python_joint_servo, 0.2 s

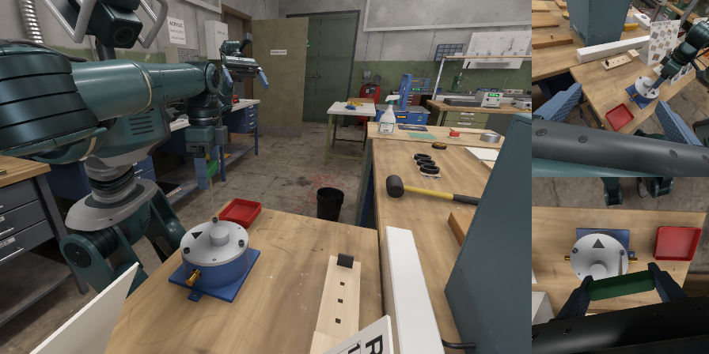R joints 104 43 -90 129 -76 91 -98, 325 -129 215, 0 0 -100, -6 100 0, 79. L joints 41 67 5 134 -69 76 7, 349 193 394, 45 -74 -50, -83 -56 8, 110. Torso joints 439. Base. Camera 534 -627 443, -14 90 -40, 99 16 0
right.servo_j([1.814, 0.751, -1.568, 2.246, -1.328, 1.595, -1.705])
right.gripper.move(0.079)
left.servo_j([0.717, 1.173, 0.089, 2.333, -1.201, 1.332, 0.129])
left.gripper.move(0.110)
torso.move(0.439)
base.move(0.000, 0.000, 0.000)

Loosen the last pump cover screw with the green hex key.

right.servo_j([1.842, 0.785, -1.581, 2.264, -1.315, 1.596, -1.261])
right.gripper.move(0.070)
